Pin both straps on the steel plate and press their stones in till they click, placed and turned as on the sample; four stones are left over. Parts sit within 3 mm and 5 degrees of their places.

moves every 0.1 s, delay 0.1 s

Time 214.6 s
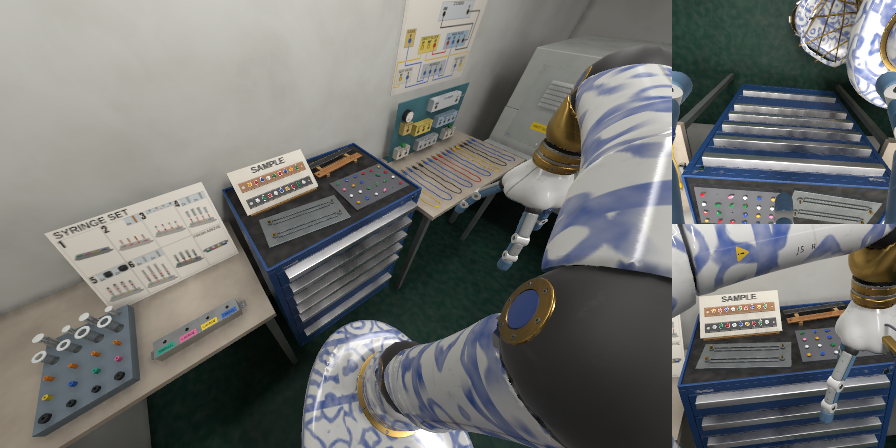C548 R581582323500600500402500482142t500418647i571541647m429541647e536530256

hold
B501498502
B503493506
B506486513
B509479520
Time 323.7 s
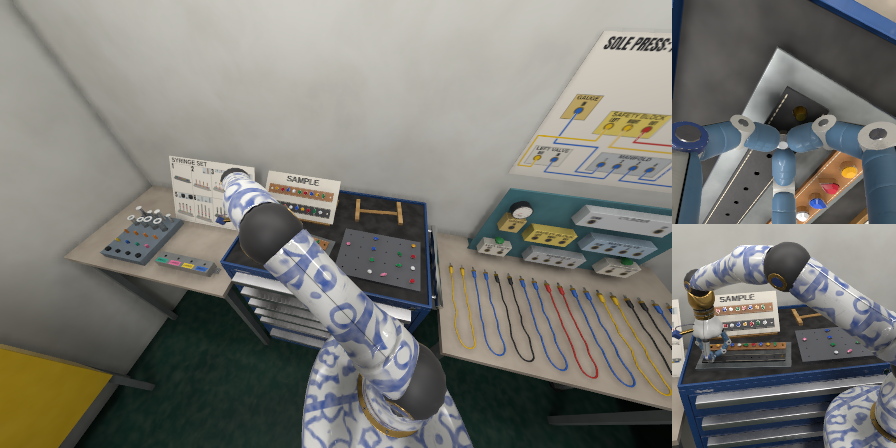C548 R433653369500600500535500594008t500488632i510506632m489506633e476565305

R500512500
R500511500i496498499m505497497
Ri495497498m505497498
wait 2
R500505500t500502500i497499499m503498499
R500501500t500500501i499500500m501500500
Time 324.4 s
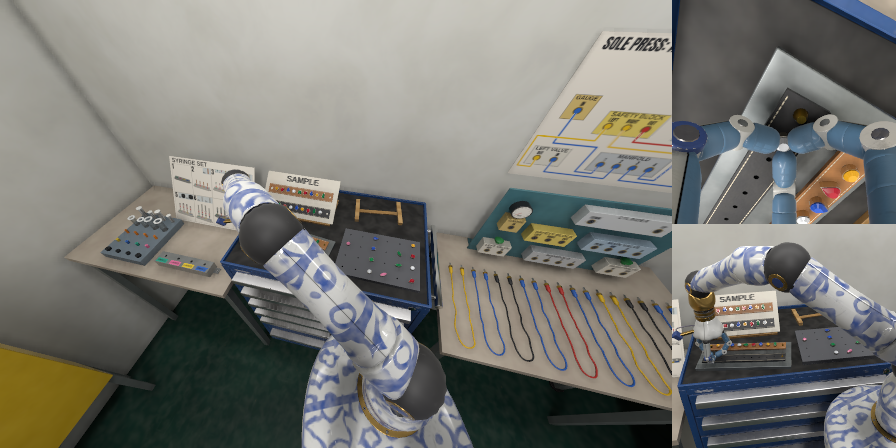C548 R433654370499600500535500594009t500488631i511506631m489507631e476566306

R500499500t500499500i501500500m499500500
R500499500t500498500i502501500m498501500
R500499500t500497500i503502500
R500497500t500495500i505503500m495503500
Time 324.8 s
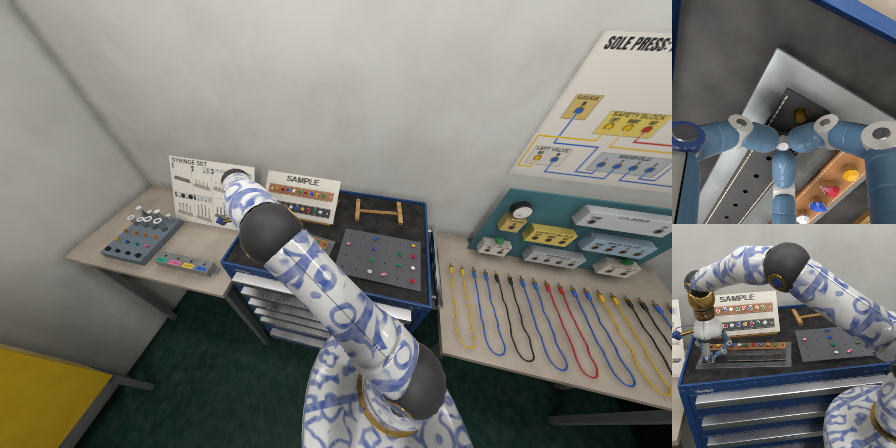C548 R433653369500600500535500594011t500486631i512506631m488507631e476565305

R504487499500501500500t500495501i505503501m496503501
R510478498500504500500m496502501e505487491
R528476494500512500500t500498501
R545482491500519500500
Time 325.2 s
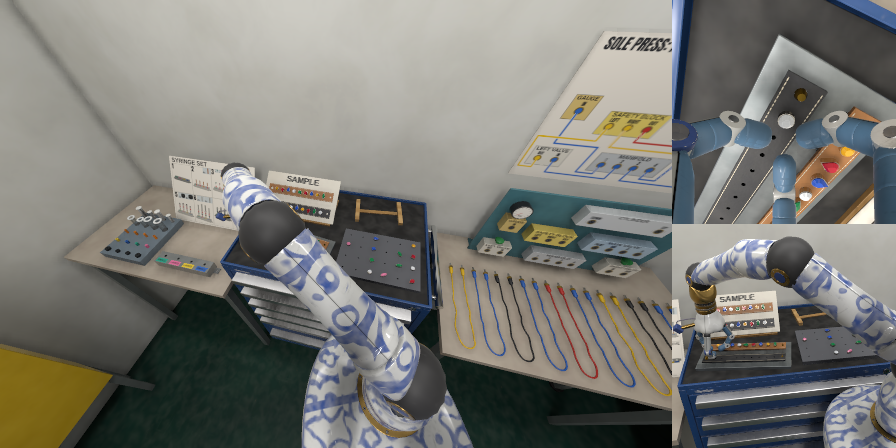C548 R436648369500600500539500592022t500481632i516509632m484510632e477563303

R557489489500523500500
R559496489500525499500
R560499488500528499500
R561500488499529499500
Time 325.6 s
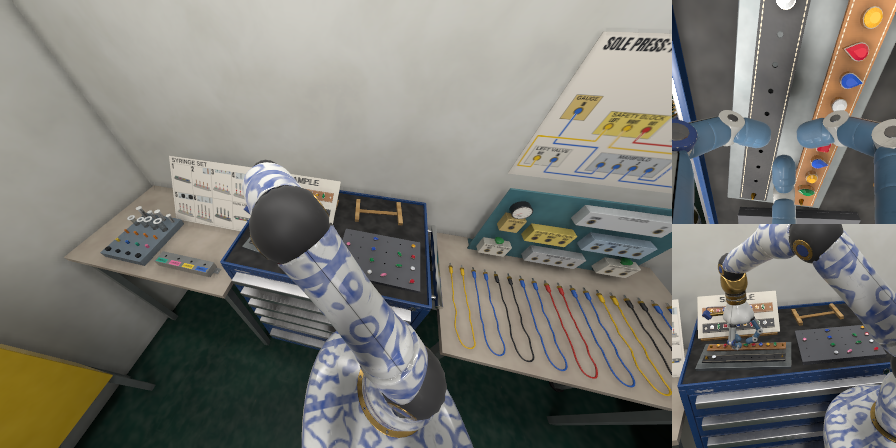C548 R459644364499600501568500574023t500481633i517510632m483510632e487550296

R561500488499529499500
R561500488499530499500
R561500488500531499500e519487489
R560500488500531499500e518489490
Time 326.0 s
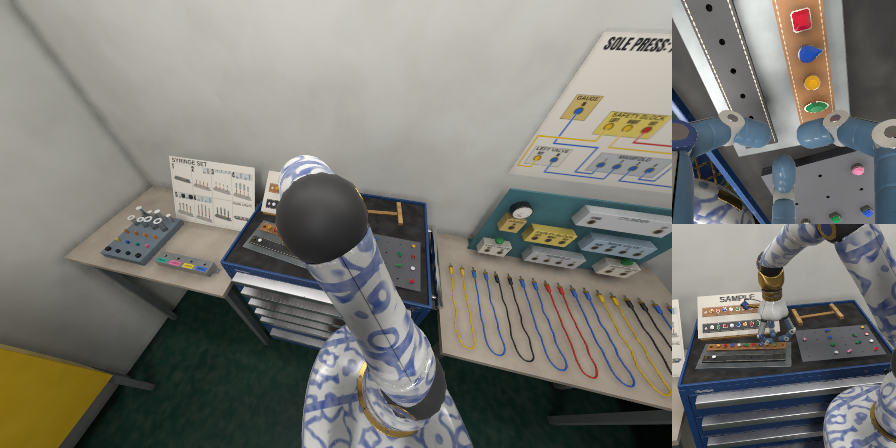C548 R485644360499600500592501539023t500481633i517510632m483510632e497541291

R559500488499531499500e518490492
R561500488499531499500e519492495
R561500488499530499500e518493496
R560500488500529499500e516494498
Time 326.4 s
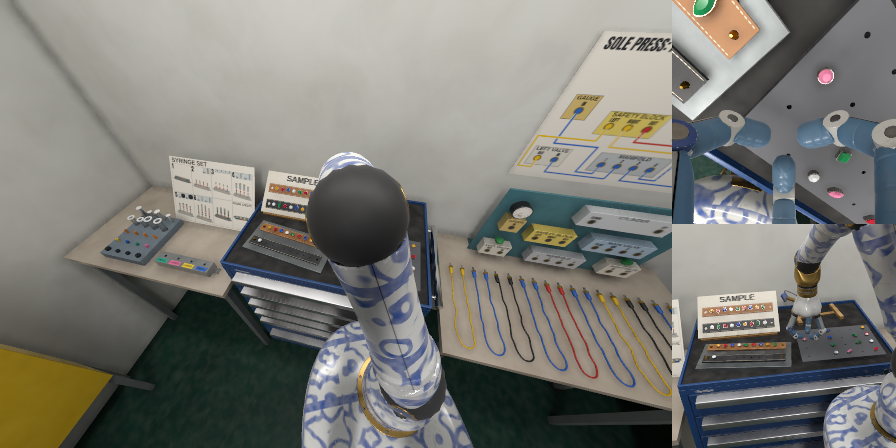C548 R510644355499600500600501494023t500481633i517510632m483510632e506537287

R560500489500527499500
R559500489499526499500
R557502489499524499500
R552505490500520498500
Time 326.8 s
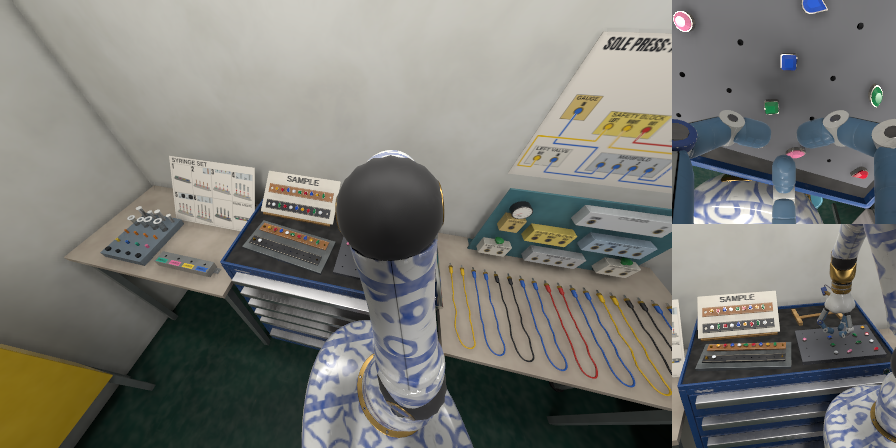C548 R538644350499600500588501453023t500481633i517510632m483510632e514535288

R540510492500514498500
R526513495500508499500
R513510498500504499500
hold
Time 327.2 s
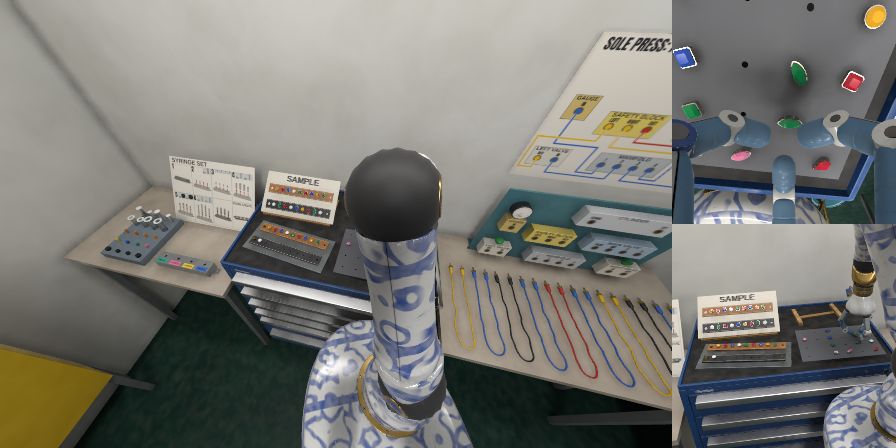C548 R550648348499600500581500441023t500481633i517510632m483510632e515536293

hold
R500500500
R500501500
R500508500500502500500
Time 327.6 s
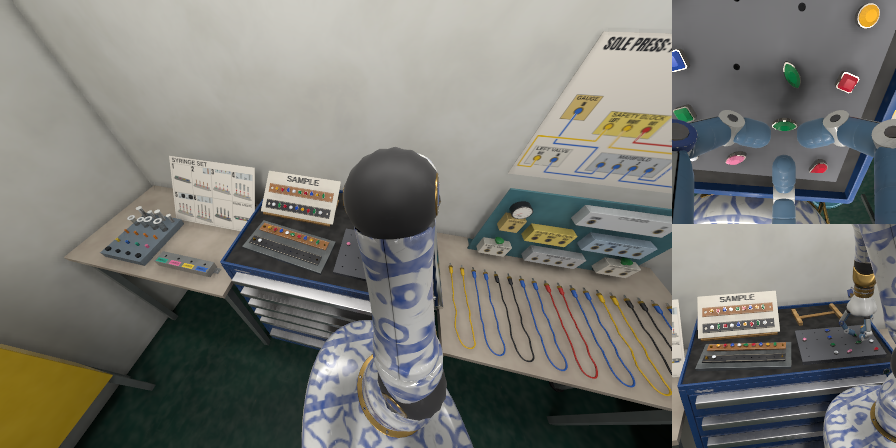C548 R551649348500600500580500440023t500481633i517510632m483510632e515536294

R500514500500503500500
R501515500500503500500
R501513500
R500508500500500500500
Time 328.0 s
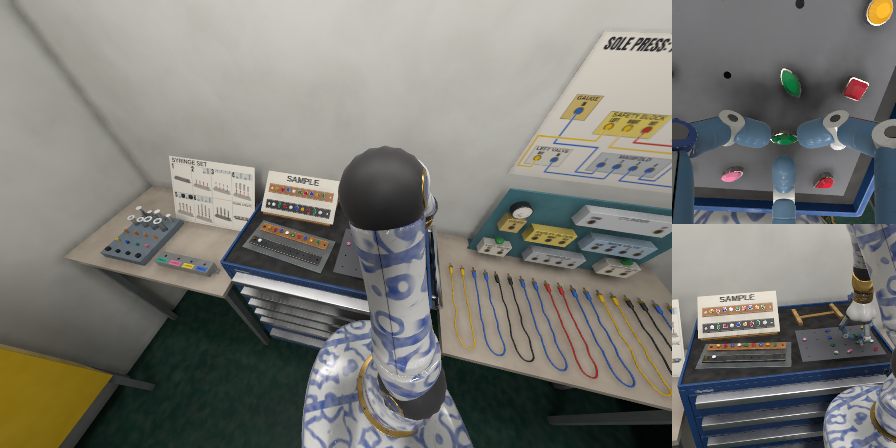C548 R551654347500600500578500437023t500481633i517510632m483510632e514538298

R500502500
hold
hold
Rt500503500i498499500m502499500
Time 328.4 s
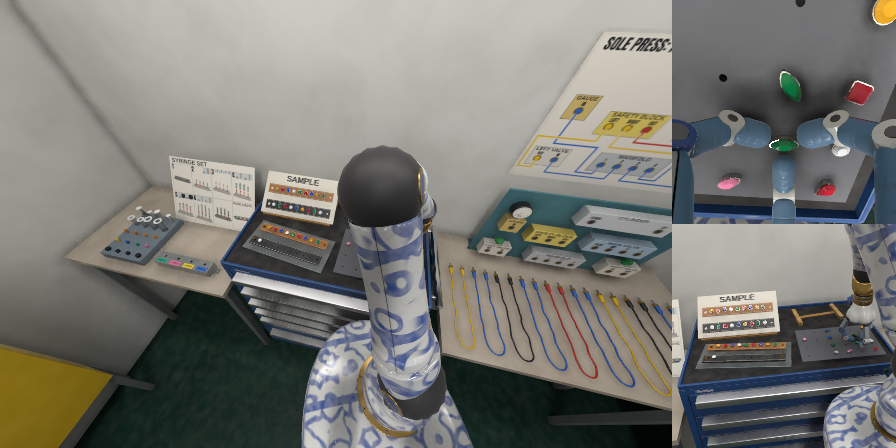C548 R551655348500600500578500438023t500481633i517510632m483510632e513539299

R500500500t500506500i496498500m504498500
hold
Rt500504500i496498500m504498500
Rt500504500i496498500m504498500
Rt500504500m504498500
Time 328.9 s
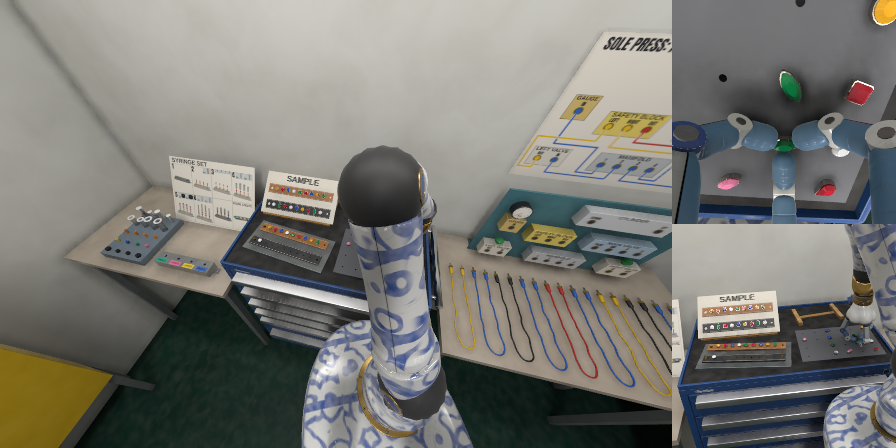C548 R551655348500600500578500438013t500486633i513508632m487508632e513539299

Rt500504500i496498500m504497500
Rt500501499i498499499m502499499
Rt500502497i495498496m505497496
hold
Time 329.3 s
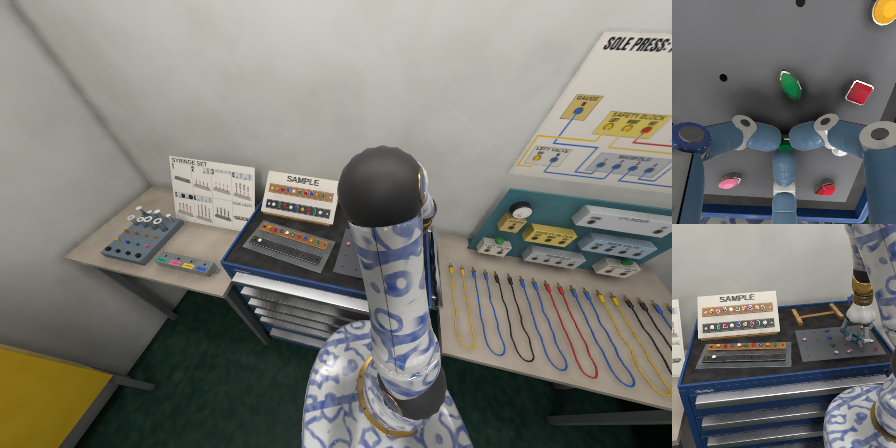C548 R551655348500600500578500438009t500488634i512506633m488507633e513539299

R500498500t500503497
R498488500500499500500
R494477501500497500500
R479470504500492500500t500503498
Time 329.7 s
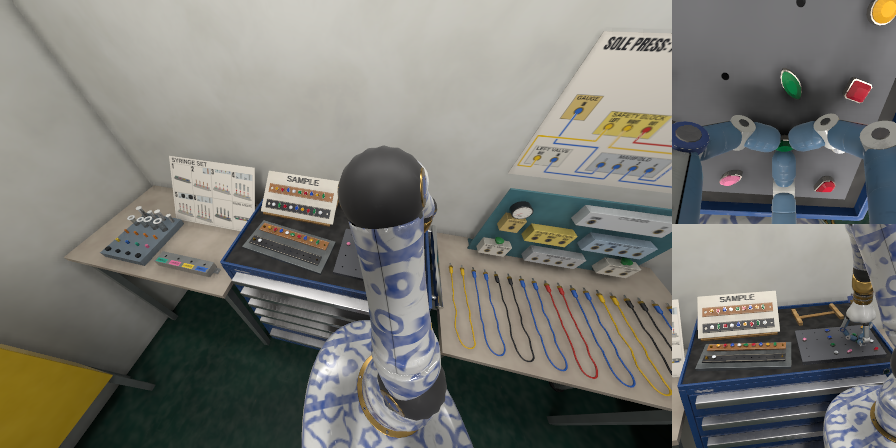C548 R550653347500600500579500438010t500488632i511506632m488507633e514538297

R463469507500487500500
R450480510500483500500
R443492511499481500500
R439498512499480500500
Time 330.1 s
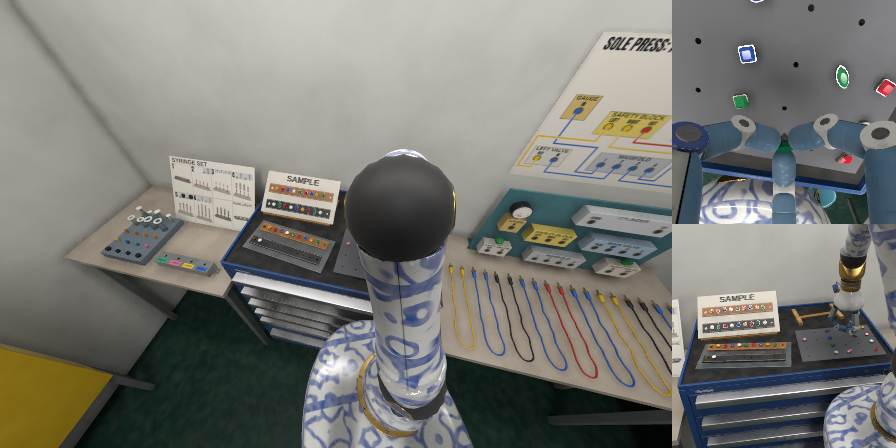C548 R537642350501600501588500452010t500488632i511506632m488507633e514534286

R440500511500479501500
R441500511500478501500
R440500512500477501500e477509503
R439500512500477501500e475511505
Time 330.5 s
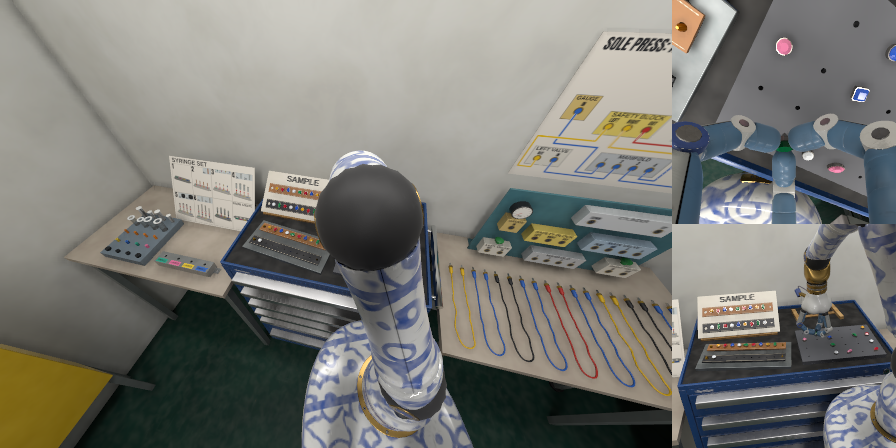C548 R512642355501600500598499481010t500488632i511506632m488507633e507536286

R439500511500477501500
R440500511500477501500
R440500511500477501500
R440500512500478501500
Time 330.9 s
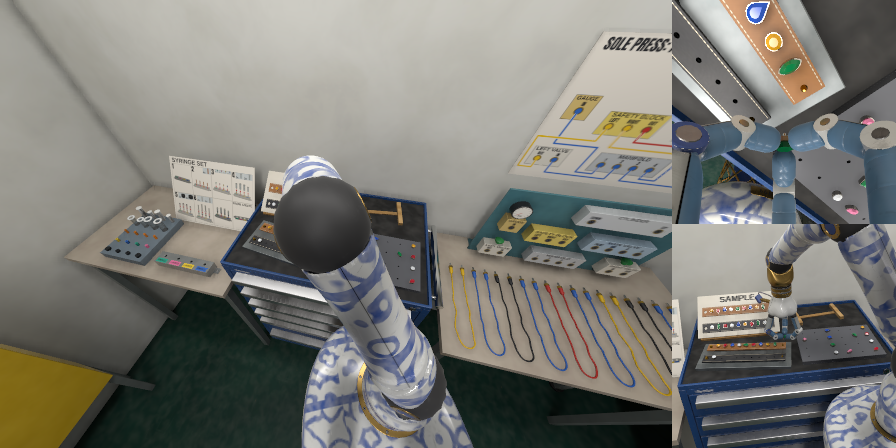C548 R486642359501600500599499515010t500488632i511506632m488507633e496541288

R441501512500479501500
R440501512500479502500
R440501511500480502500i495500498
R444504511500482501500
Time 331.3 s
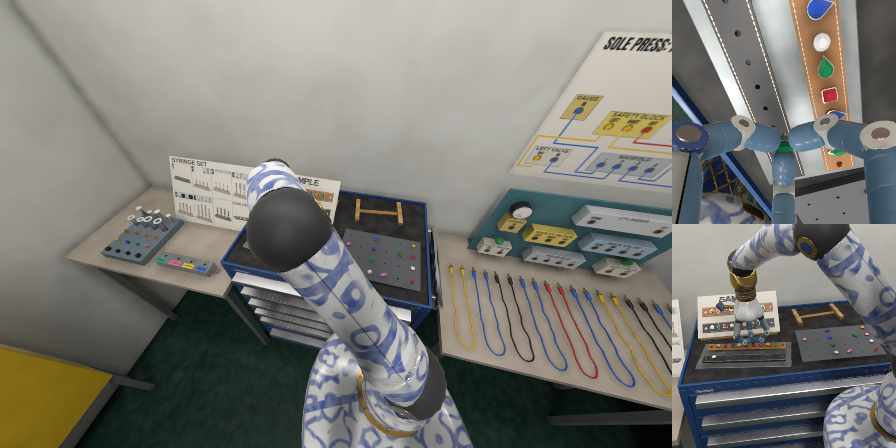C548 R461642363501600500589499545010t500488632i511506632m488507633e487549293

R451509509501485501500
R465515507501490501500e482523510
R479517505500494502500e487518507
R490512502e494509504
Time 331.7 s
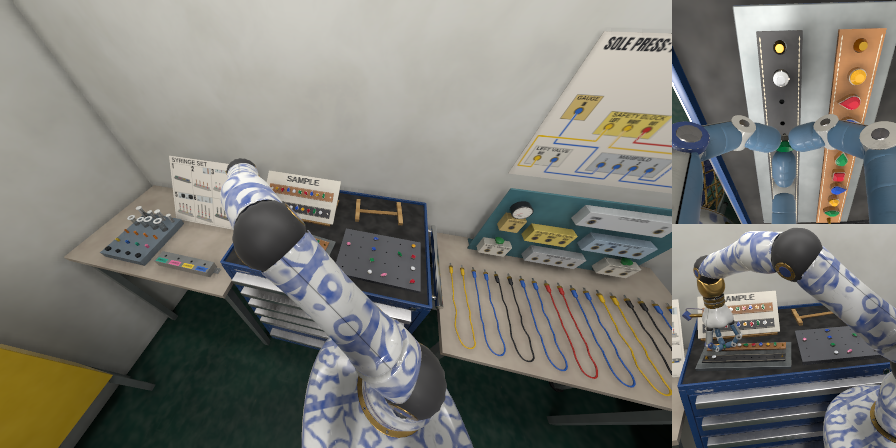C548 R441645367501600500578499563010t500488632i511506632m488507633e478559298

R498504501
hold
hold
R500504501500502500500
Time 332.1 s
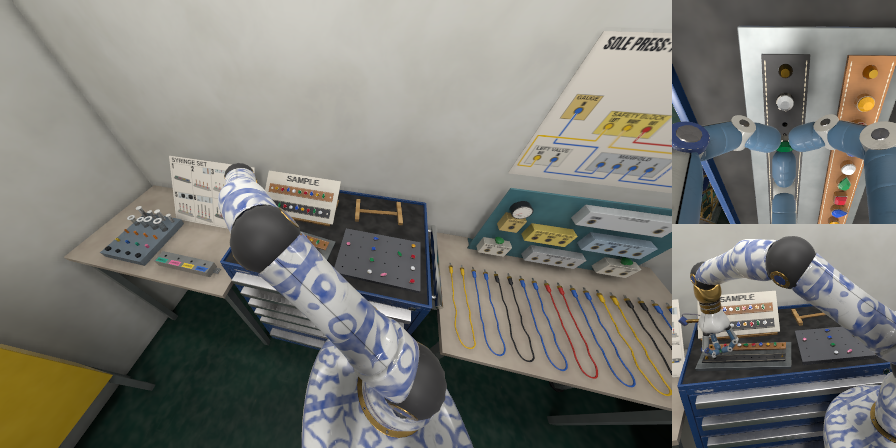C548 R438648367500600500577500564010t500488632i511507632m488507633e476561299

R500508501501504500500
R500510501t500502499m506497495
R500509500500501500500
hold
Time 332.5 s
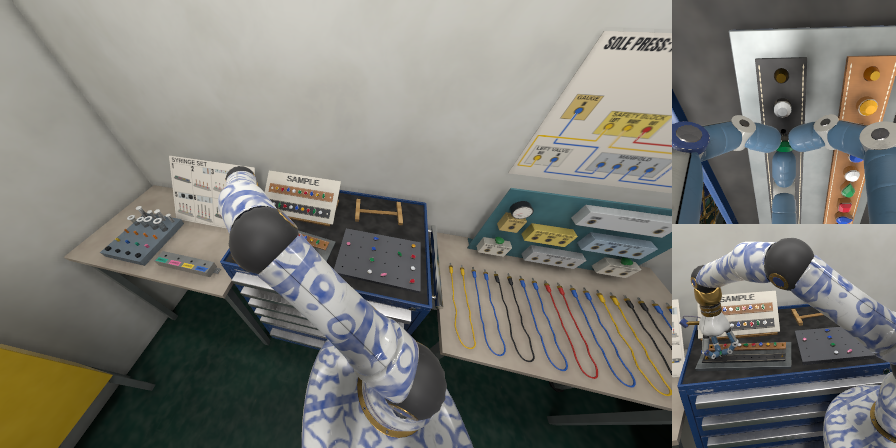C548 R438651368500600501579500562010t500488632i511507632m488507633e475562299

R500502500
hold
hold
R500502500500501500500
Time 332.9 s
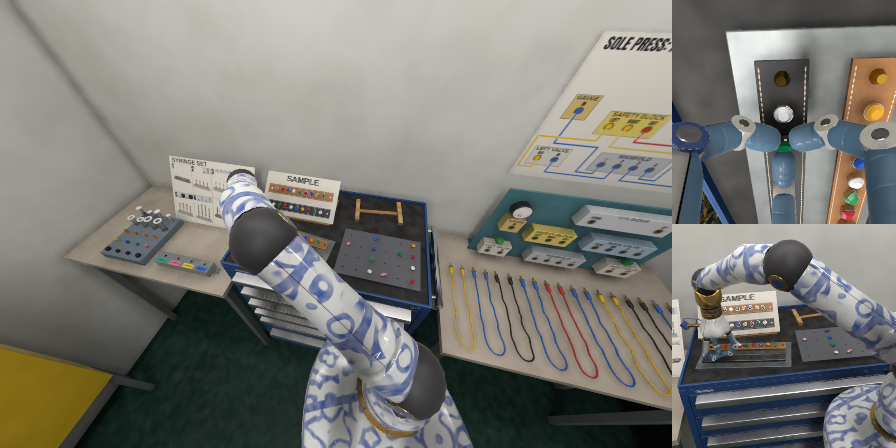C548 R438652367500600500579500561010t500488633i511507633m488507632e475563300

R500503500
hold
hold
hold
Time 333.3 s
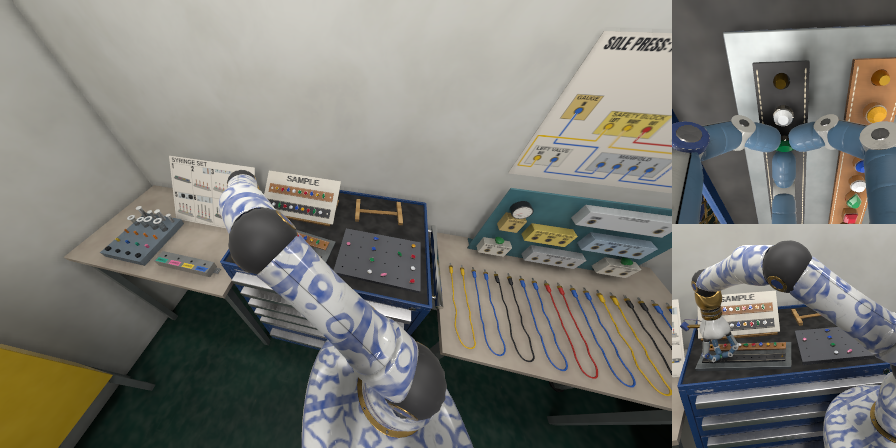C548 R438653367500600500579500561010t500488633i511507633m488507632e475563300

Rt500501499i498500498m503498498
Rt500500499i499500500m501500500
Rt500499500i501501500m499501500
Rt500498500i502501500m498501500
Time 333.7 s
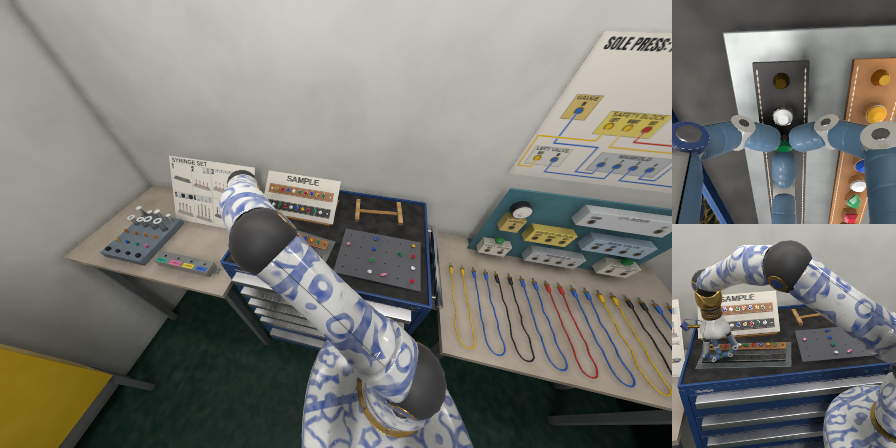C548 R438653367500600500579500561010t500488632i511507632m488507632e475563300

Rt500497500i503501500m497501500
Rt500495500i504502500m496502500
Rm498501500
hold
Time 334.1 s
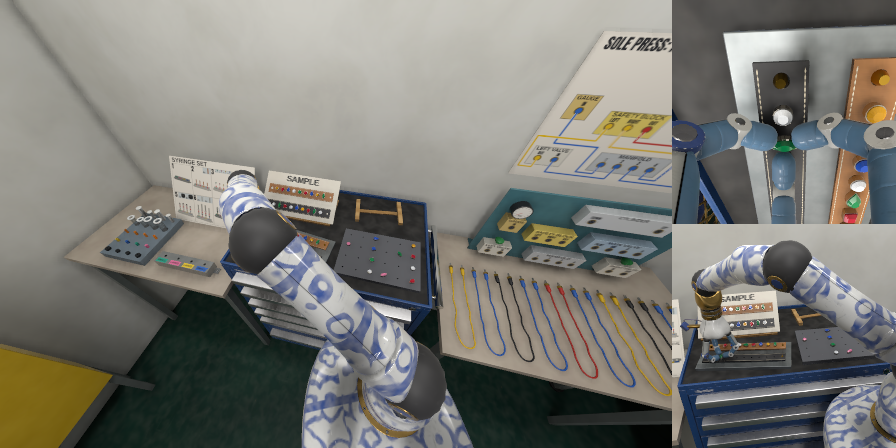C548 R438653367500600500579500561017t500484632i514508633m485509632e475563300

R501499500
R501496499
R502494499
R502493499
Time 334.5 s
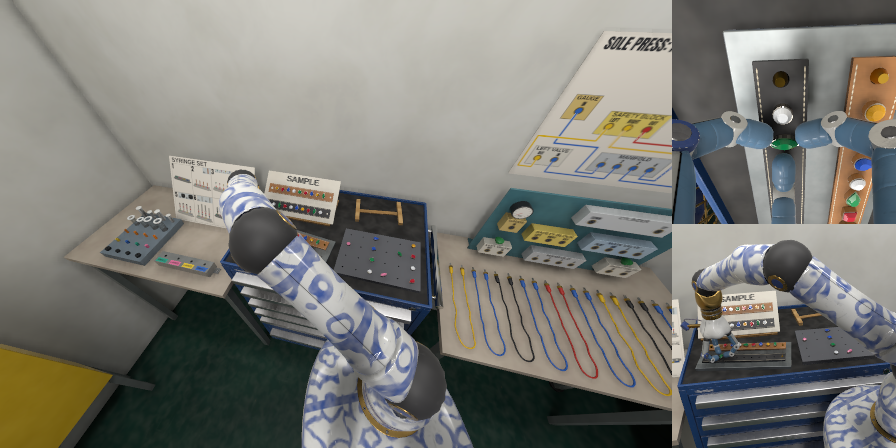C548 R438652367500600500579500561020t500482632i516509633m484509632e475563300

R501495500
hold
hold
hold
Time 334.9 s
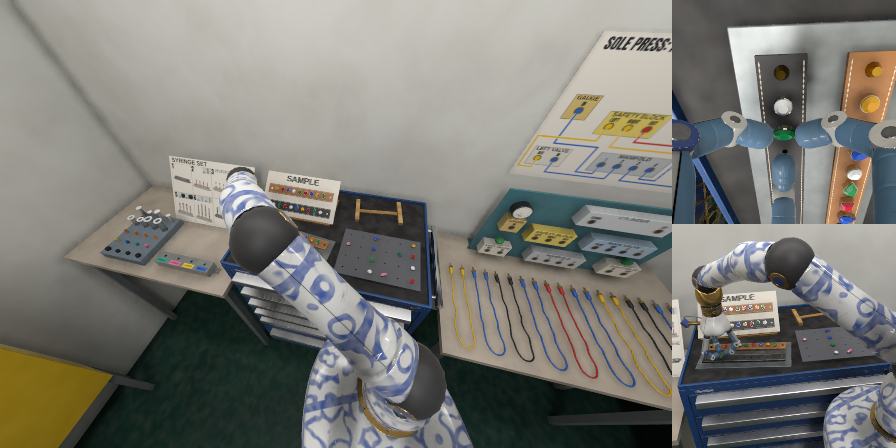C548 R439650367500600500579500561020t500482632i516509633m484509632e476562299

Rt500505500i496498500m504498500
hold
Rt500505500i496497500
Rt500504500i496497500m504498500
Rt500504500i496497500m504498500
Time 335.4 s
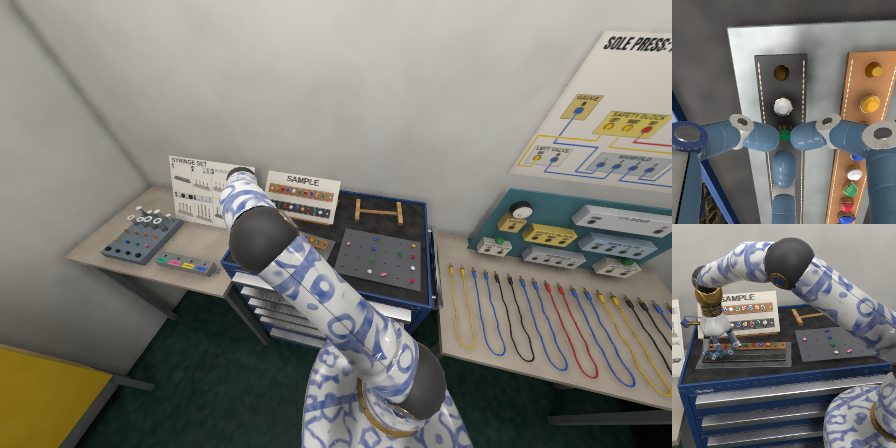C548 R439651367500600500579500561010t500488632i512506633m488507632e475562299

Rt500504500i495498500m504498500
Rt500504500i495498500m504498500
Rt500505500i495498500m504498500
R501501500i496497499m504498500
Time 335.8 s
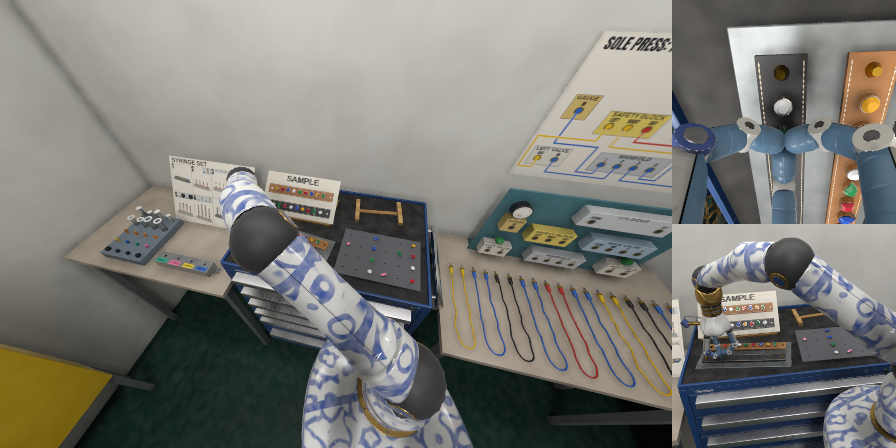C548 R439651367500600500579500561001t500492633i507504633m492505633e475562299

R501503500t500501499i498498498m501499499
R500506500t500503497i495497496m504497497
R500508500t500503498
R500509499
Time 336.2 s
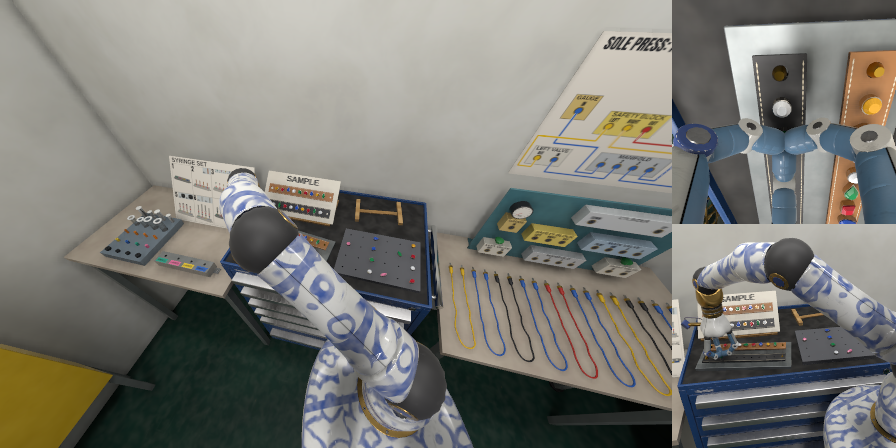C548 R439652367500600500579500561000t500493632i506504632m493504633e475562300

R500510499t500504499i494496497m506496497
R500510500
Rt500504499
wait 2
R500504499t500502499i495497498m504497497
R500498499t500496500i501500499m499501499
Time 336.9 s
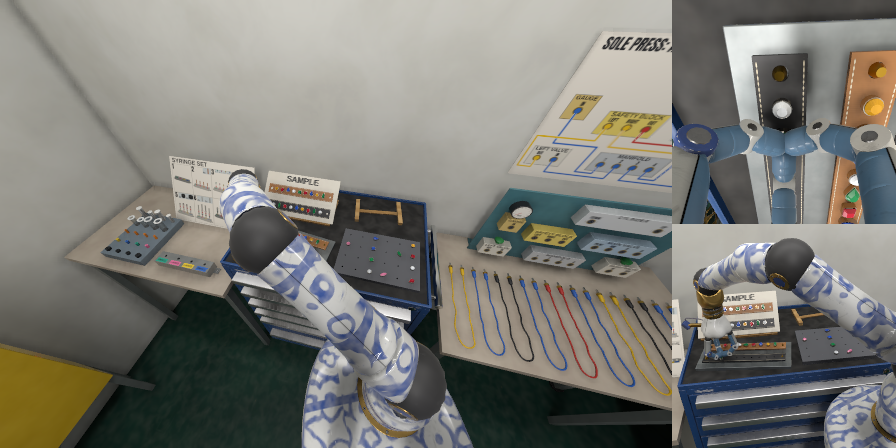C548 R439652368499600501579500561000t500494631i506504632m493504632e475562300

R505487499t500489501i508504500m493504500
R513477498500501500500t500488501i510506500m491505500
R532478497i509505501
R551486495
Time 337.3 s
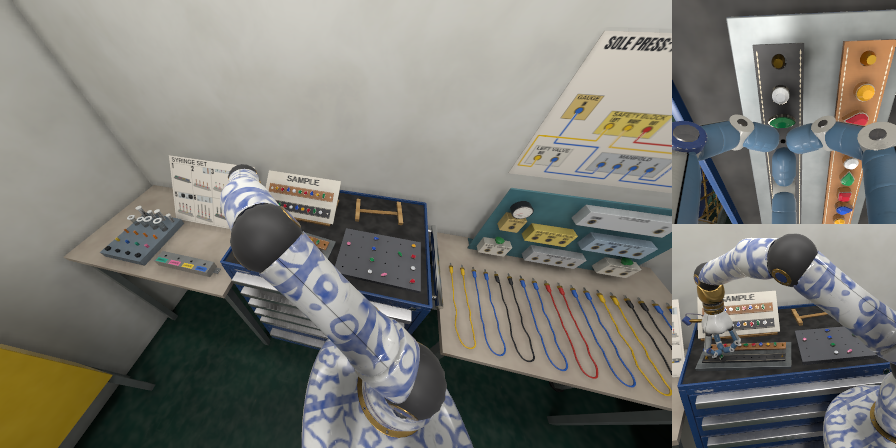C548 R441647367500600500580500560012t500485632i511507632m488507632e478559298

R560493494500501500500
R563497493499502499500
R564500494499502499500
R563500494e525483494
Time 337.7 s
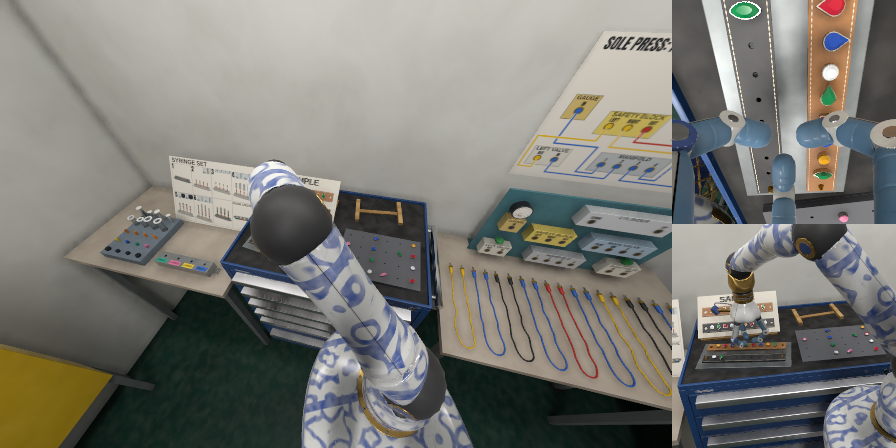C548 R465643365499600500581500559022t500481633i516509633m484509632e489547294

R563500493500502499500
R563500493
R563500494499502499500
R564500494
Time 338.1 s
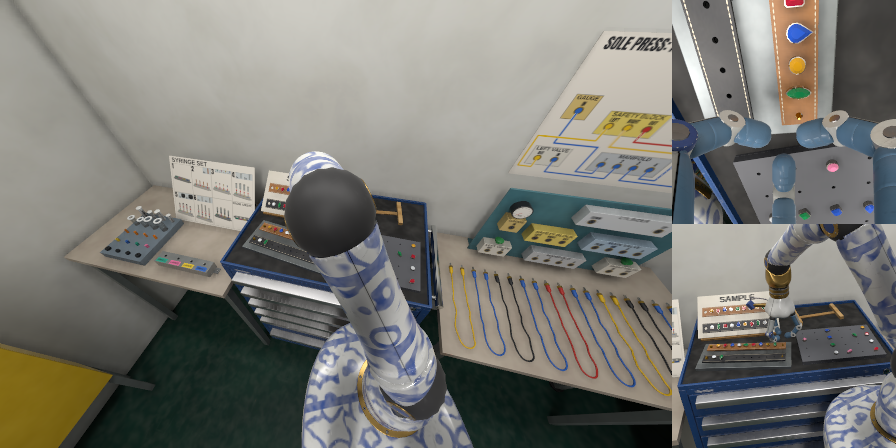C548 R491644362499600501582500557022t500481633i517510633m484509632e501540292

R564499493500502499500
R563499493500502499500
R563500493
R562500494499501499500
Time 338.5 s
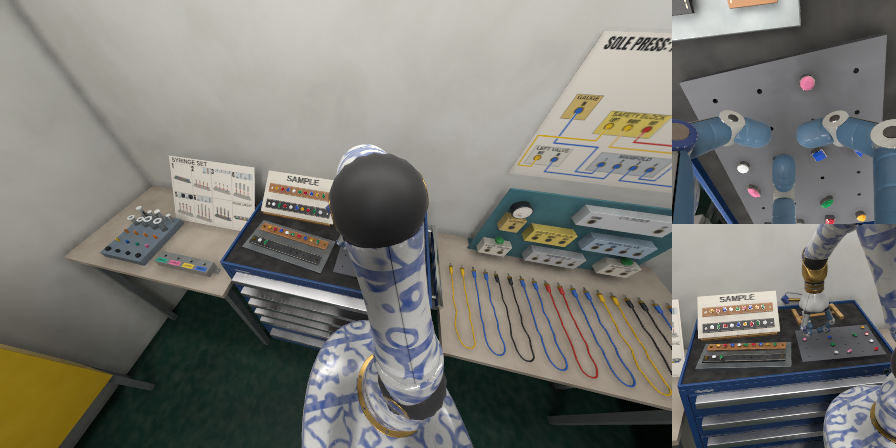C548 R518643360499600500584500555022t500481633i517510633m484509632e512536292

R563500494500502499500
R563500494500502499500e513501511
R560502494e511503514
R554505495500501499500e511505517
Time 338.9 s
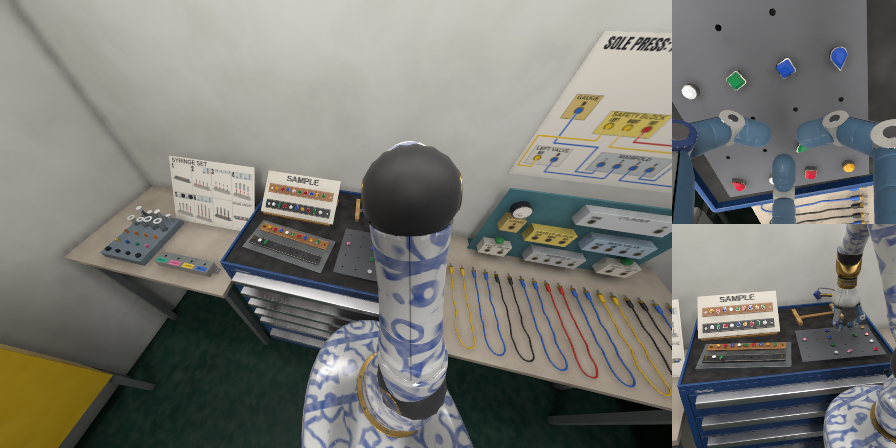C548 R545644358500600500585500553022t500481633i517510633m484509632e520535295

R542510496
R527513497
R513510498
hold
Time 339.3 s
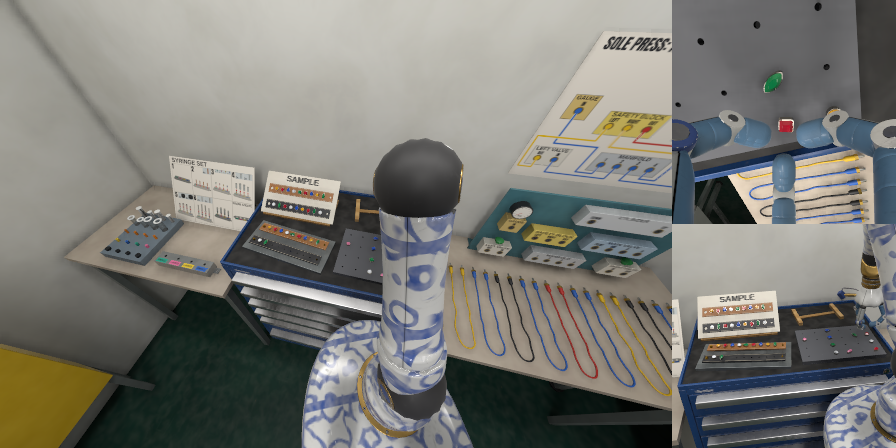C548 R563647356500600500585500552022t500481633i517510633m484509632e524538302

hold
hold
hold
hold
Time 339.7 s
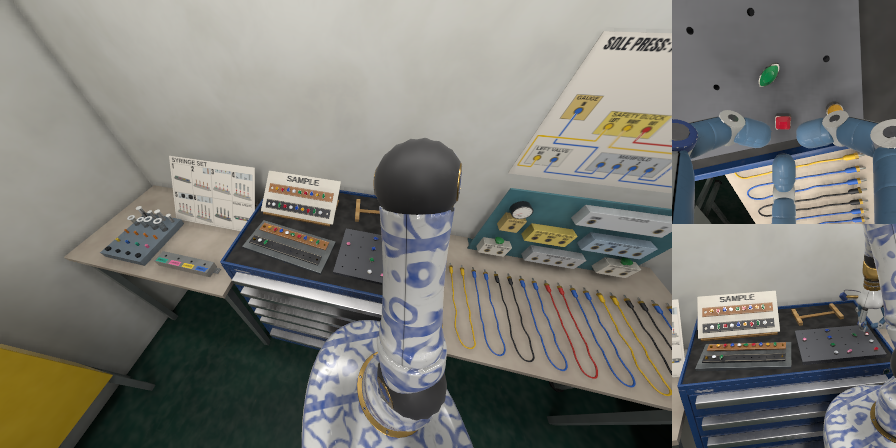C548 R564648356500600500585500552022t500481633i517510633m484509632e524538303

hold
R499500501
hold
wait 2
R500507499
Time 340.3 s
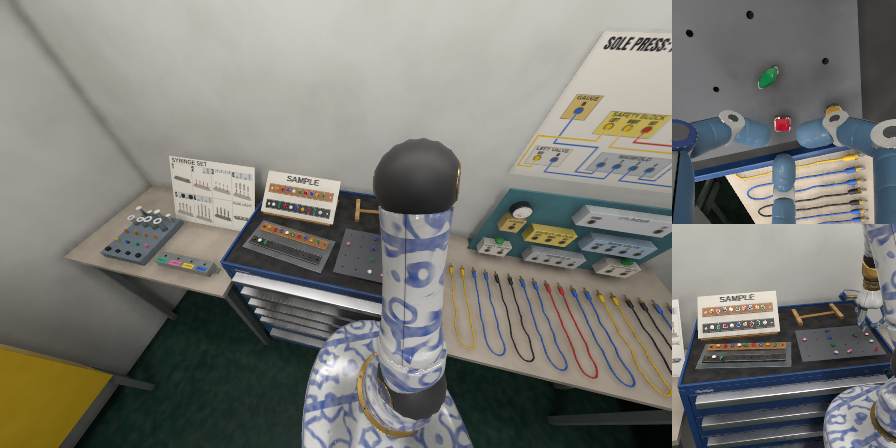C548 R564648356500600500585500552022t500481633i517510633m484509632e524538303

R500515499
R501517500
R501513500500499500500
R500507499
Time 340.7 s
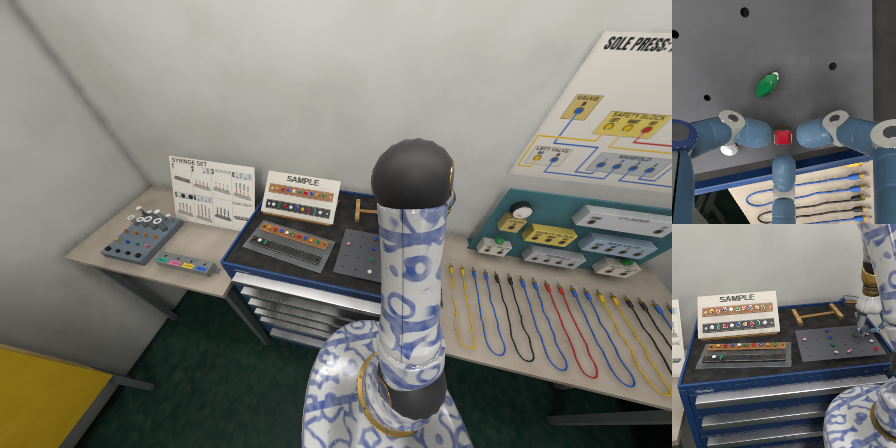C548 R564654356500600500585500553022t500481633i517510633m484509632e524540306

R500502499500500500500
hold
hold
Rt500504500i498499500m502499500
Rt500506500i496498500m504498500
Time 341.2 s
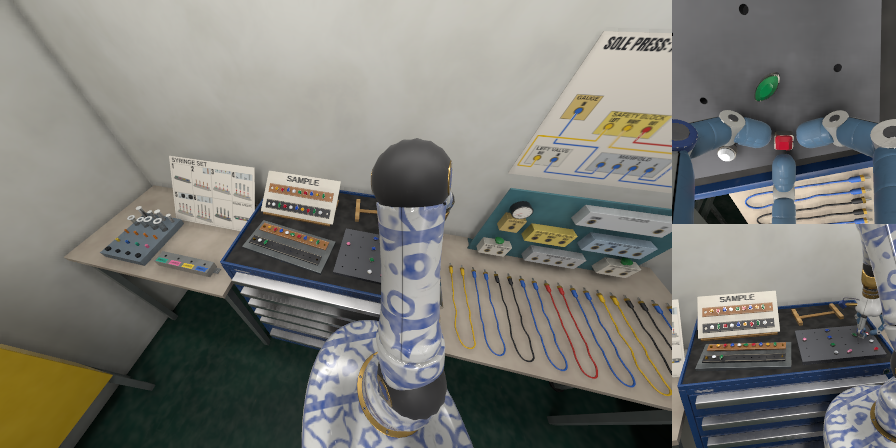C548 R564655356500600500585500553022t500481633i517510633m484509632e524541307

hold
Rt500505500i496497500m504498500
Rt500504500i496497500m504497500
Rt500504500i496497500m504497500
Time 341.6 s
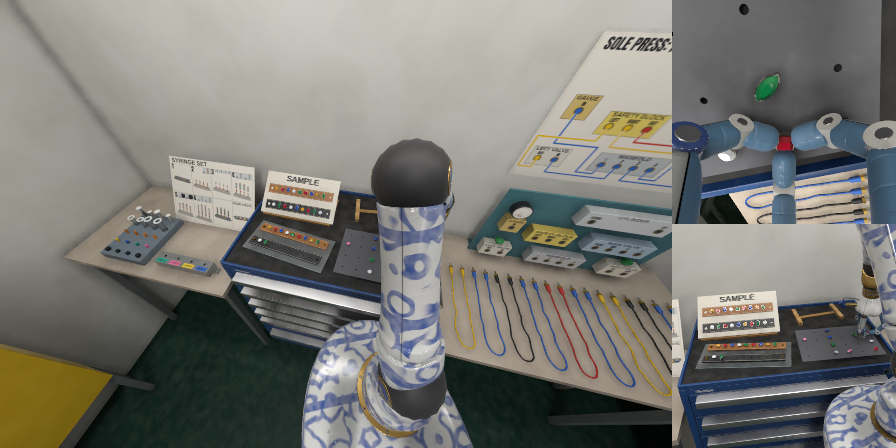C548 R564655356500600500585500553011t500487633i513507633m488507633e524541307

Rt500500499i499499499m501499499
Rt500502498i496498497m503498497
R500499500t500503497i495497496m505497496
R498488500
R493476501
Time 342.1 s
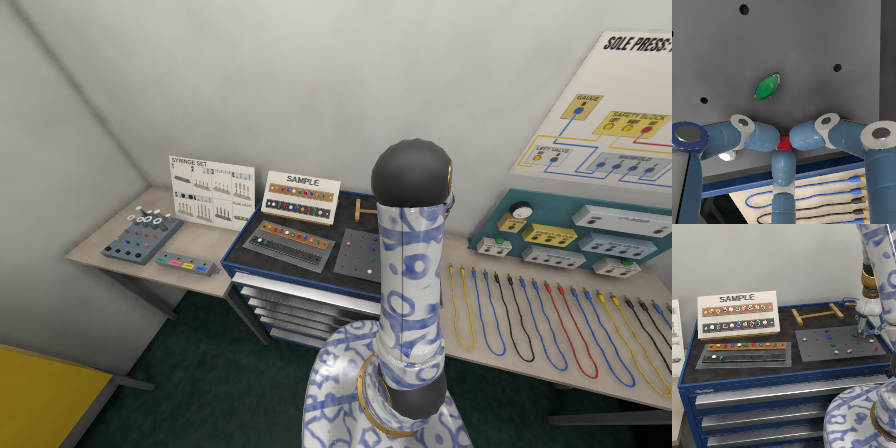C548 R564654355500600500585500553010t500487633i512506633m489506633e524540305

R477469502500499500500
R460470504
R446481506500498500500
R440492506
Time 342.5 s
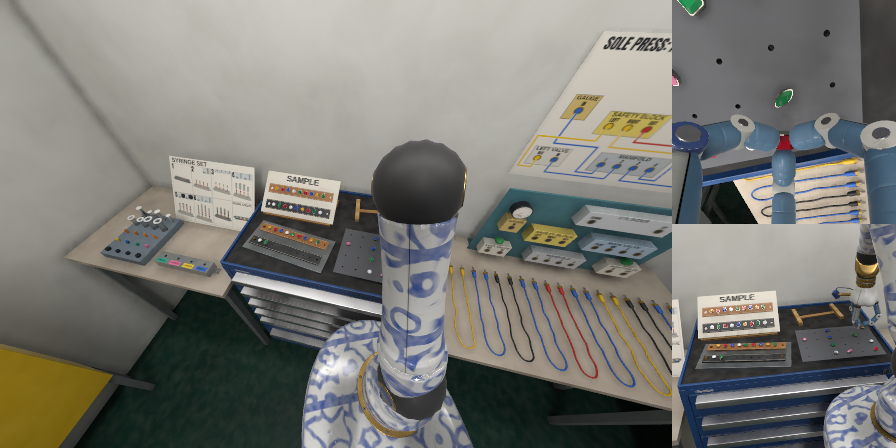C548 R554644356500600500584500554010t500487633i512506633m489506633e522536296

R437499506499498501500
R438500506499498501500e480502495
R437500506500497501500
R436500506
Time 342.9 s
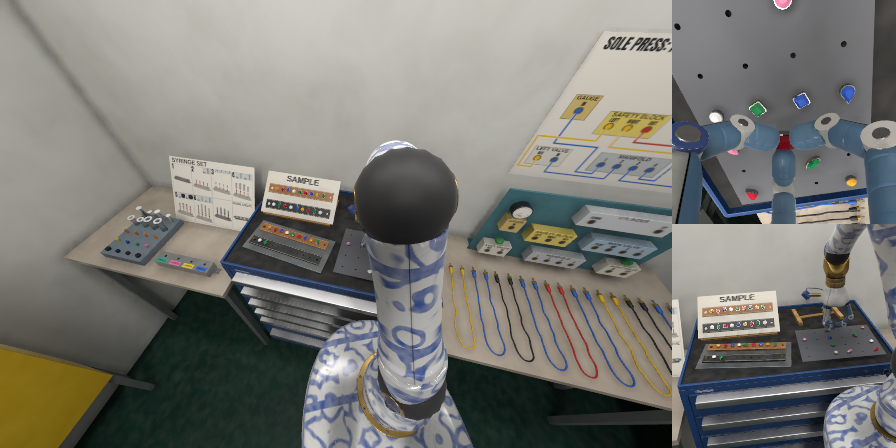C548 R529642359501600500583500556010t500487633i512506633m489506633e516535291

R438500506500498501500
R438500506500497501500
R437500506500497501500
R439500506500498500500
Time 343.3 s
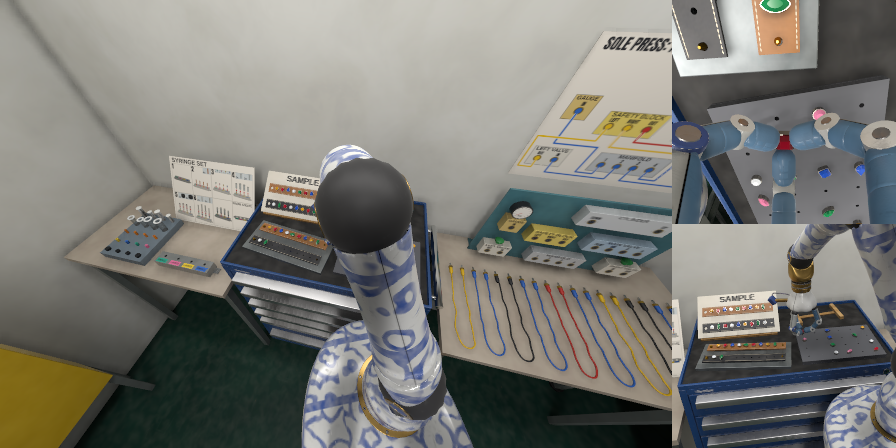C548 R501642361501600500581500559010t500487633i512506633m489506633e506538291

R438500506500498500500
R438501506500498501500e470516504
R438501506501498501500e470519504
R439501506501498501500e472520505
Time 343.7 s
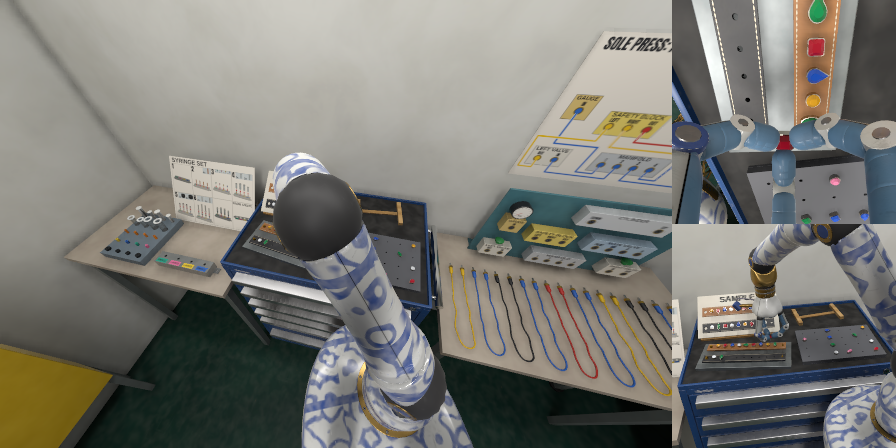C548 R475642363501600499579499561010t500487633i512506633m489506633e494544293

R443503506500498501500
R447507505500498501500
R462514504
R477517503
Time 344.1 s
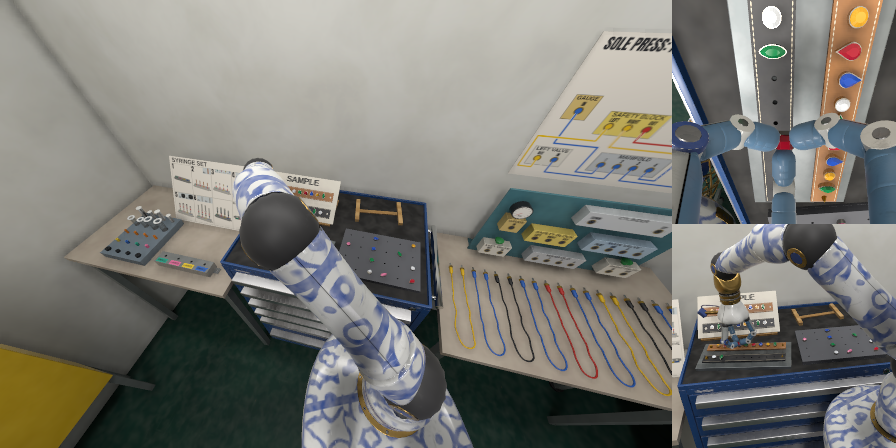C548 R450643364501600499577499564010t500487633i512506633m489506633e482553296

R491512502
hold
hold
hold
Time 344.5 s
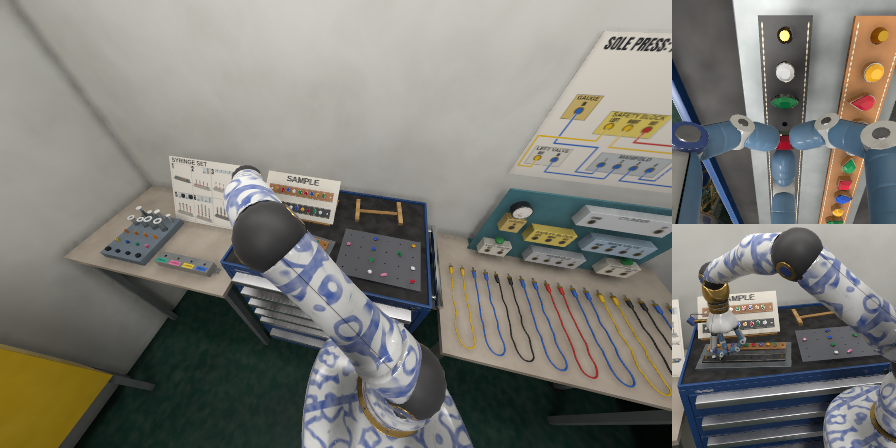C548 R444648365501600500577500564010t500487633i512506633m489506633e479557297

hold
hold
R501503501
R501507501
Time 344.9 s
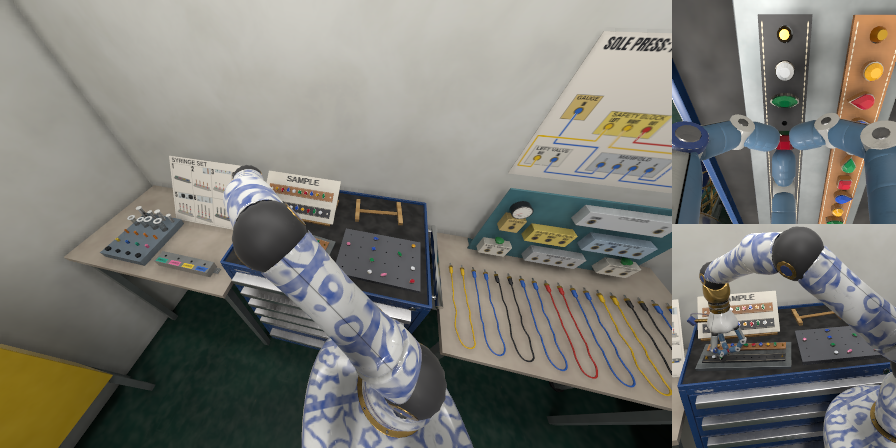C548 R444648365500600500577500564010t500487633i512506633m489506633e479557297

R500509500
R500509500
Ri494499497m505497496
hold
